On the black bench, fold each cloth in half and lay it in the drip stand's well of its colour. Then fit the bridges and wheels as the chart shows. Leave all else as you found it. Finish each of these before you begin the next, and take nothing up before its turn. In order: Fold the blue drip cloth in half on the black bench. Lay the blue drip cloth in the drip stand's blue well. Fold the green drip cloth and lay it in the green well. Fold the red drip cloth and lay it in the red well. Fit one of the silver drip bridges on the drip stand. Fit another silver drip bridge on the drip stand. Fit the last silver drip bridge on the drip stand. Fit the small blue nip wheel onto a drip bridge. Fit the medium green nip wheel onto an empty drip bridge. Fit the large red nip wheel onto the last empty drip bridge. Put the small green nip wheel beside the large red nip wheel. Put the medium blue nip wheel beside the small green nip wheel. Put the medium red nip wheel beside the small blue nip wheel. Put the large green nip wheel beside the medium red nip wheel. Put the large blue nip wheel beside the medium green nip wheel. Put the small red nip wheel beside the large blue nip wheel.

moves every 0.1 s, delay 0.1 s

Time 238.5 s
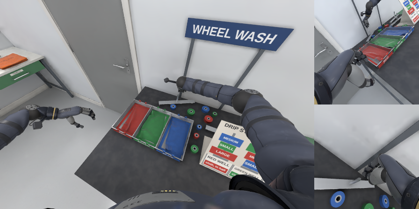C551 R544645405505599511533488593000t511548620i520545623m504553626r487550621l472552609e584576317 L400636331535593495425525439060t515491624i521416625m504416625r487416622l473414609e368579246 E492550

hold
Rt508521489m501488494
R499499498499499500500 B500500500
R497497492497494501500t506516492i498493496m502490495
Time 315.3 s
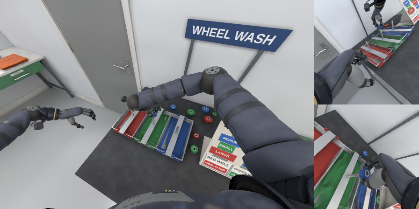C551 R494637347518598490550500587027t514525624i524567626m507567625r490543556l478542551e547559326 L400637331535593495425525439060t515491624i521416625m504416625r487416622l473414609e368579246 E492550

Rt502512497
hold
hold
hold
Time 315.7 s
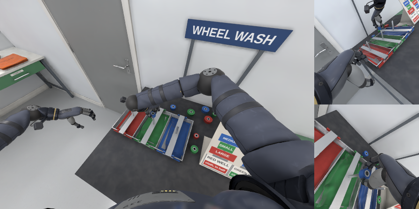C551 R493638347518598490550500587027t514525624i524567626m507567625r490543556l478542551e546560325 L400637331535593495425525439060t515491624i521416625m504416625r487416622l473414609e368579246 E492550

hold
R499500500
R499501499501500501500
R500502498502500501500
R500502498502500501500
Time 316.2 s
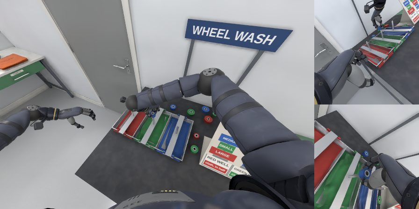C551 R493639347517598491550499587027t514525624i524567626m507567625r490543556l478542551e547560325 L400637331535593494425525439060t515491624i521416625m504416625r487416622l473414609e368579246 E492550

R500502499502500501500
R500502499t503513497i499492497
R500503499
R500503500
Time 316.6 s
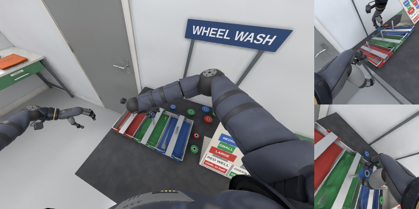C551 R493640347516598493550498587027t515525624i524567625m507567625r490543556l478542551e546561325 L400637331535593494425525439060t515491624i521416625m504416625r487416622l473414609e368579246 E492550

R500503500
R500503500
R500503500
R500503500
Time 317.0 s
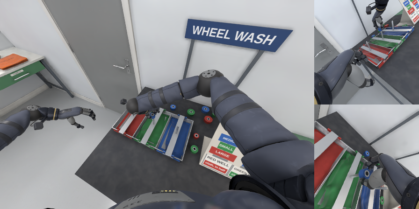C551 R493641347516598493550498587027t516525624i524567625m507566625r490543556l478542551e546562325 L400637331535593494425525439060t515491624i521416625m504416625r487416622l473414609e368579246 E492550

R500504500
R500504500
R500504500
R500504500
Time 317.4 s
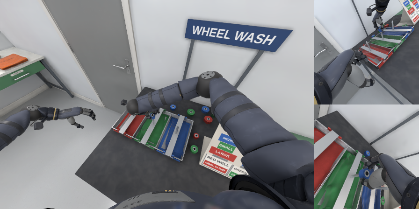C551 R493643347516598493550498587027t516525624i524567625m507566625r490543556l478542551e546563325 L400637331535593495425525439060t515491624i521416625m504416625r487416622l473414609e368579246 E492550

R501504500
R501504500
R500504500
R500504500
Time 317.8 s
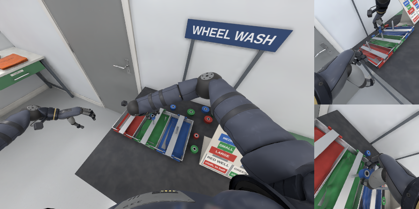C551 R493644347516598493550498587027t516525624i524567625m507566625r490543556l478542551e546564325 L400637331535593495425525439060t515491624i521416625m504416625r487416622l473414609e368579246 E492550

R500504500
R500504500
R500503499
hold
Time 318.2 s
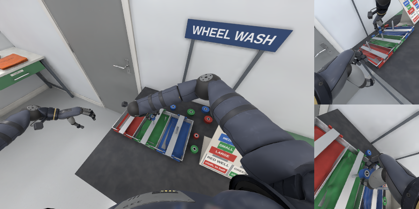C551 R493646347516598493550498587027t516525624i524567625m507566625r490543556l478542551e545565325 L400637331535593495425525439060t515491624i521416625m504416625r487416622l473414609e368579246 E492550

R500500500t500513497m500496499
hold
R500500500
hold
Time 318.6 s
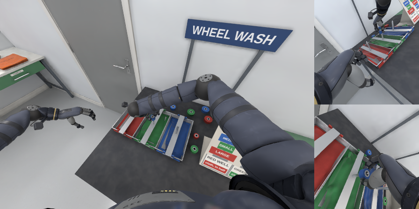C551 R493647347516598493550498587027t515525624i524567625m507567625r490543556l478542551e545565325 L400637331535593495425525439060t515491624i521416625m504416625r487416622l473414609e368579246 E492550

R500500500
R500501500
R500502500
R500504500499500500500
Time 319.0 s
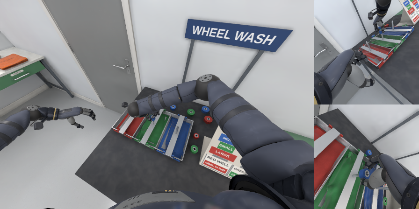C551 R493647347516598493550498587027t515525624i524567625m507567625r490543556l478542551e545566324 L400637331535593495425525439060t515491624i521416625m504416625r487416622l473414609e368579246 E492550

R500505500
R500505500
R500505500499500500500
R500505500
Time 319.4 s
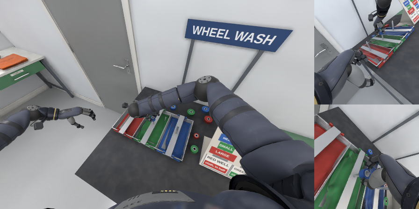C551 R493649347516598492550499587027t515525624i524567625m507567625r490543556l478542551e545567324 L400637331535593495425525439060t515491624i521416625m504416625r487416622l473414609e368579246 E492550

R500505500499500500500t502513497
R500505500e497499500
R500505500
R500505500
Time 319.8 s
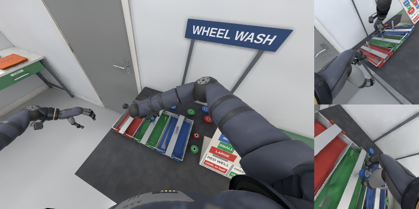C551 R493651347517598491550500587027t515525624i524567625m507567625r490543556l478542551e544567324 L400637331535593494425525439060t515491624i521416625m504416625r487416622l473414609e368579246 E492550

R500506499
R500505500
R500505500
R500505500
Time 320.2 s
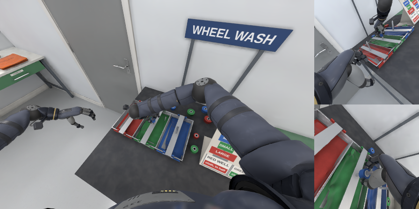C551 R493654347517598491550500587027t515525624i524567625m507567625r490543556l478542551e543569324 L400637331535593495425525439060t515491624i521416625m504416625r487416622l473414609e368579246 E492550

R500505500
R500506500
R500506500
R500505500
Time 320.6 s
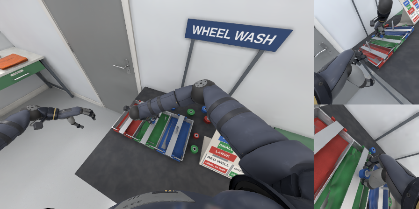C551 R493656347517598491550500587027t515525624i524567625m507567625r490543556l478542551e543571323 L400637331535593495425525439060t515491624i521416625m504416625r487416622l473414609e368579246 E492550

R500505500
R500505500
R500505500
R500506500t503513497
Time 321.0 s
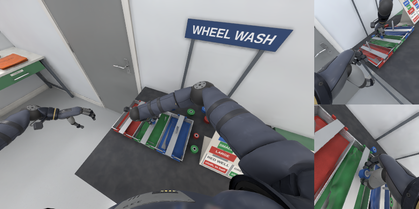C551 R493659347517598491550500587027t515525624i524567625m507567625r490543556l478542551e543572323 L400637331535593495425525439060t515491624i521416625m504416625r487416622l473414609e368579246 E492550

R500506500
R500505500
R500505500
R500505500
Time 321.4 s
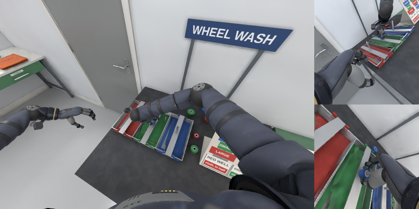C551 R493661347517598491550500587027t516525624i524567625m507567625r490543556l478542551e542573322 L400637331535593495425525439060t515491624i521416625m504416625r487416622l473414609e368579246 E492550

R500504500
R500503500
R500502500
hold
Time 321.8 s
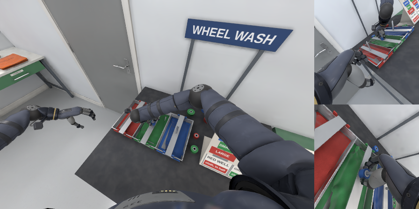C551 R493662347517598491550500587027t516525624i524567625m507567625r490543556l478542551e542575322 L400637331535593495425525439060t515491624i521416625m504416625r487416622l473414609e368579246 E492550

hold
Rt501510498i499494499
Rt500503500i500498500m500499500
Rt500499500i500501500m500501500
Rt500498500i500502500m500502500
Rt500497500i500503500m500504500
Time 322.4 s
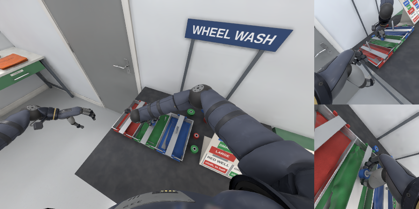C551 R493662347517598491550500587029t516523625i524568625m507567625r490543556l478542551e542575322 L400637331535593495425525439060t515491624i521416625m504416625r487416622l473414609e368579246 E492550

Rt500496500i500504500m500505500
Rt500489500i500512500m500513500r500498504l500498503
Rt500488500i500513500m500514500r500499503l501497505
Rr500498507l501497505
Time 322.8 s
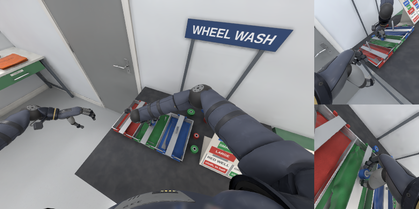C551 R493662347516598491550500587045t516516625i524576625m507577625r490542558l478541552e542575322 L400637331535593495425525439060t515491624i521416625m504416625r487416622l473414609e368579246 E492550

Rt499495500i500505500r500500504l501499505
Rr500500504
Rr500500502l500500503
Rr500500502
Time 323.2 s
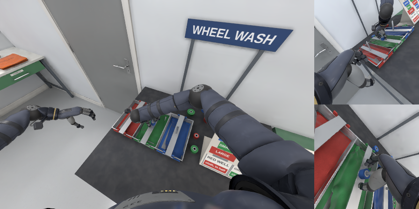C551 R493662347517598491550500587060t515509625i524584625m507584625r490541564l478539559e542575322 L400637331535593495425525439060t515491624i521416625m504416625r487416622l473414609e368579246 E492550

hold
Rr500500502
R500495499r500499501
R500489499r500499501
R500483500
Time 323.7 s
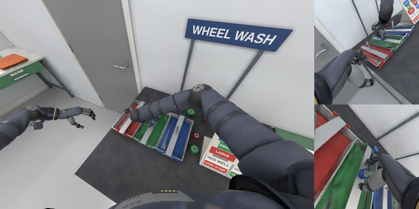C551 R493660346517598491550500587060t515509625i524584625m507584625r490540566l478539559e543573322 L400637331535593494425525439060t515491624i521416625m504416625r487416622l473414609e368579246 E492550

R500478501e504485504
R500476501e503483504
R501476500e504483504
R501476500499500499500
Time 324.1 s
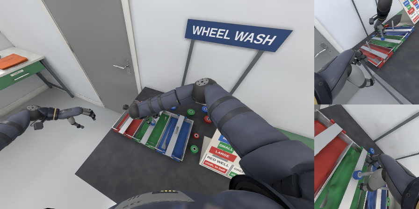C551 R493651347516598491550500587060t515509625i524584625m507584625r490540566l478539559e544567324 L400638331535593495425525439060t515491624i521416625m504416625r487416622l473414609e368579246 E492550

R500476500
R499478500
R500482500500500500500
R501486500
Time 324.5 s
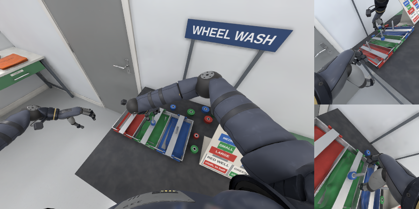C551 R493642347517598490550500587060t515509625i524584625m507584625r490540566l478539559e546563325 L400637331535593494425525439060t515491624i521416625m504416625r487416622l473414609e368579246 E492550

R501490500
R500495500
hold
hold
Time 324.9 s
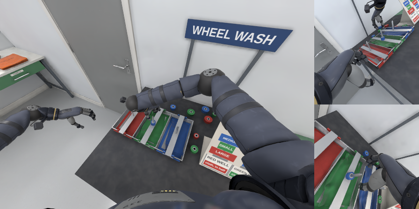C551 R493638347517598490550500587060t515509625i524584625m507584625r490540566l478539559e547560325 L400637331535593495425525439060t515491624i521416625m504416625r487416622l473414609e368579246 E492550

hold
R505499494500499500500
R510498486500498500500
R517496479500496500500e517492502
R522496475500495500500
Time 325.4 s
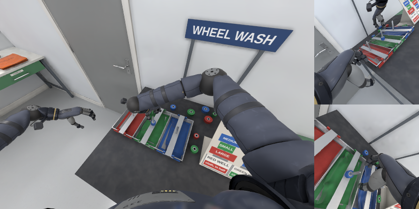C551 R496638343517598491548500588060t515509625i524584625m507584625r490540566l478539559e551559326 L400637331536593494425525439060t515491624i521416625m504416625r487416622l473414609e368579246 E492550

R524497473500495500500
R524498474499495499500
R525499475499495499500
R527500477500495499500e521494499
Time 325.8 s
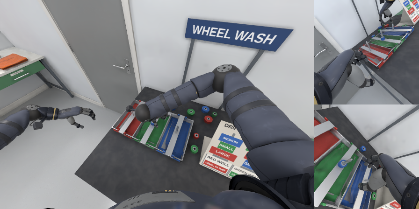C551 R506636331518598492541500591060t515509625i524584625m507584625r490540566l478539559e561557326 L400637331535593495425525439060t515491624i521416625m504416625r487416622l473414609e368579246 E492550

R528502478500496500500
R529503479499496500500
R530505479499496499500
R530506479500495500500
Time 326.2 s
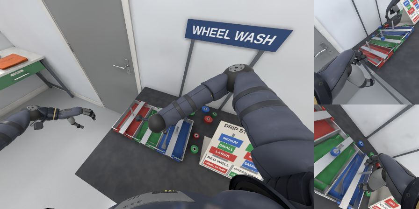C551 R519637322519598493534500594060t515509625i524584625m507584625r490540566l478539559e571556325 L400637331536593495425525439060t515491624i521416625m504416625r487416622l473414609e368579246 E492550

R529507480500495500500
R529508481500496500500e521502494
R529509483499496499500e521500494
R530510485499496499500e524502492
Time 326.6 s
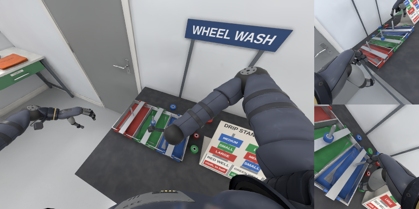C551 R532641313519598495528500596060t515509625i524584625m507584625r490540566l478539559e581557322 L400637331536593494425525439060t515491624i521416625m504416625r487416622l473414609e368579246 E492550

R531513487500496500500e528508488
R531516489500496500500e536516482
R531519492500496500500e542518477
R529521493500497500500e541520473
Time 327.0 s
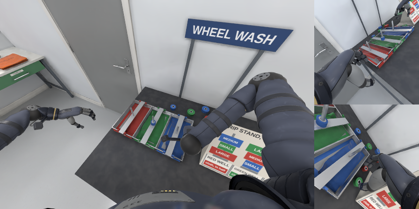C551 R545647308520598495522500598060t515509625i524584625m507584625r490540566l478539559e596563314 L400637331535593495425525439060t515491624i521416625m504416625r487416622l473414609e368579246 E492550

R526524494500498500500e536522471
R522526495e529521473
R515526496500499500500e518521478
R508524498e510519484
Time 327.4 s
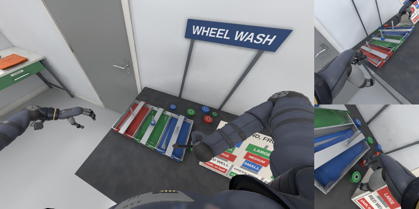C551 R556658306520598496519500598060t515509625i524584625m507584625r490540566l478539559e608572303 L400637331535593494425525439060t515491624i521416625m504416625r487416622l473414609e368579246 E492550

R504520499e504516490
R502515499e502511494
R500507500e500506497
hold
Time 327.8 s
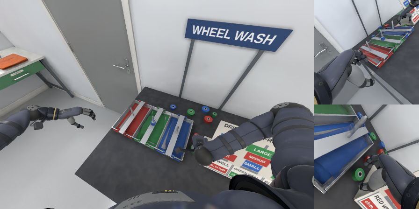C551 R557665305520598496518500598060t515509625i524584625m507584625r490540566l478539559e610577300 L400637331535593494425525439060t515491624i521416625m504416625r487416622l473414609e368579246 E492550

R500500500
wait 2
R500502500
R500503500e503505495
R500505500e503507494
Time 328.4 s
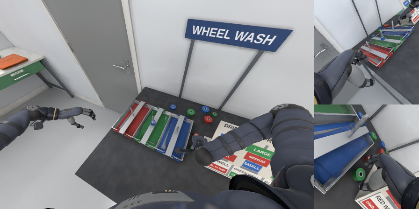C551 R557666305520598496518500598060t515509625i524584625m507584625r490540566l478539559e610578299 L400637331535593494425525439060t515491624i521416625m504416625r487416622l473414609e368579246 E492550

R501506500e502506495
R501505500501500500500e501505496
R501505500e501505496
R500506500e501505497
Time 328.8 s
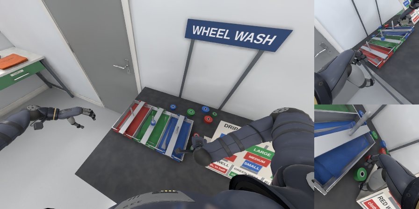C551 R557668305520598496519500598060t515509625i524584625m507584625r490540566l478539559e611580298 L400637331535593495425525439060t515491624i521416625m504416625r487416622l473414609e368579246 E492550

R500506500e500506497
R499505500e500505497
R500505500e501505496
R500506500e500505497
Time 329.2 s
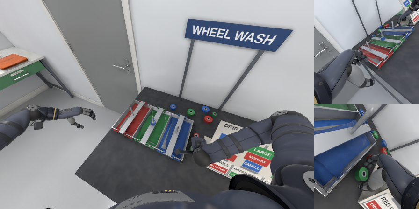C551 R557671305520598496519500598060t515509625i524584625m507584625r490540566l478539559e611583296 L400637331535593495425525439060t515491624i521416625m504416625r487416622l473414609e368579246 E492550

R500506500
R500505500
R500505500
R500504500
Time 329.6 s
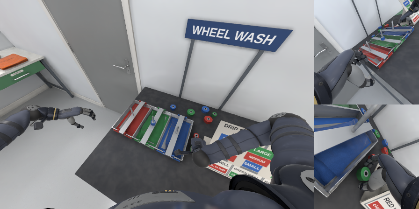C551 R557673305520598497519500598060t515509625i524584625m507584625r490540566l478539559e610584296 L400637331535593494425525439060t515491624i521416625m504416625r487416622l473414609e368579246 E492550

hold
hold
Ri499498500m500498500
Rt500504500i499495500m500495500
hold
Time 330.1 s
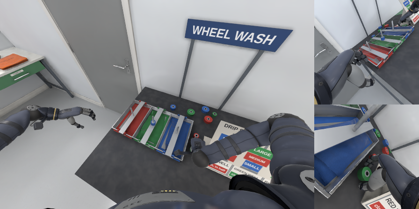C551 R557674305520598497519500598058t515509625i524582625m507583625r490540566l478539559e610585296 L400637331535593495425525439060t515491624i521416625m504416625r487416622l473414609e368579246 E492550

Ri500495500m500495500
Rt500504500i500495500m500495500
Ri500495500m500495500
Rt500504500i500495500m500495500
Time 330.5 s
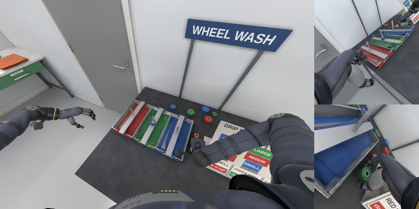C551 R557674305520598497519500598047t515514625i523576625m507576625r490540566l478539559e610585296 L400637331535593495425525439060t515491624i521416625m504416625r487416622l473414609e368579246 E492550

Rt500504500i500495500m500495500
Rt500505500i500495500m500495500
Rt500501500i501500500m500498500
Rt500505499i500499500
Rt501511498i500497499m499497498r500500497l501501498
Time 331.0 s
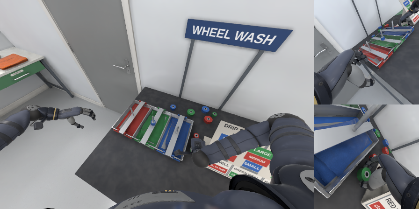C551 R557674305520598497519500598041t515516625i524573625m507573626r490540566l478539559e610585296 L400637331535593495425525439060t515491624i521416625m504416625r487416622l473414609e368579246 E492550

Rt501515497i499494499m499494498
Rt501513498r500500497l501501497
Rt500513498i499492499m500492498r500500497
Rl500500498
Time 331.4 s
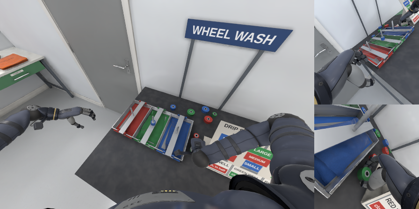C551 R557674305520598497519500598039t515519624i524572625m506573625r490540562l479540556e610585296 L400637331535593494425525439060t515491624i521416625m504416625r487416622l473414609e368579246 E492550

Rr500500497l500500498
Rr500500497l500500498
hold
Rr500501497l500501498
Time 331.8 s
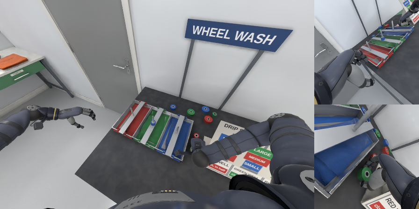C551 R557674305520598497519500598039t515518624i524571626m506572625r490541558l478541553e610585296 L400637331535593495425525439060t515491624i521416625m504416625r487416622l473414609e368579246 E492550

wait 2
R500496500r500501499l500501498
R500489500
R500481501
R499474502r500501499
